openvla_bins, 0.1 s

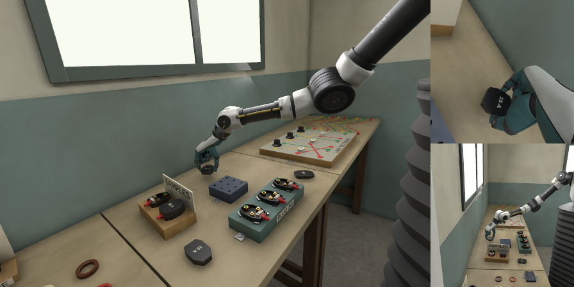R -29 97 807, 9 95 30, -97 1 26, 27, tips 15 18 124, 16 75 125, 6 44 67, -10 40 60, -21 40 54. Base. Camera 375, -9 -95 -30

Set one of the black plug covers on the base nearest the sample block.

133 127 112 125 114 125 31 128 128 128 128 128 128 128 128 128 128 128 128 128 128 128 128 128 128
